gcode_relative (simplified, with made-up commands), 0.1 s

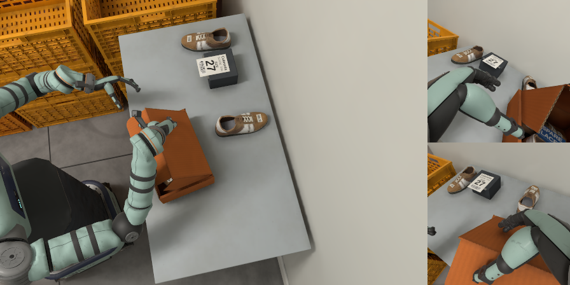R 594 0 221, -27 64 -72, 92 -6 -40, 81, tips 13 -7 103, 17 87 105, 3 88 105. L 550 137 187, 37 -83 -42, -87 -47 14, 75, tips 13 5 105, 18 -83 105, 3 -83 106. Base. Camera 586 -448 1266, 13 28 -95, 90 -44 0

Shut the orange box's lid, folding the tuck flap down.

T1 G91 G1 X-1.6 Y0.0 Z-2.2 A0.0 B-1.1 C0.2 S66.6
T1 M100 (middle) -0.2 -1.1 0.3
T2 G91 G1 X-1.3 Y-10.6 Z10.0 A1.5 B3.2 C-0.9 S75.0
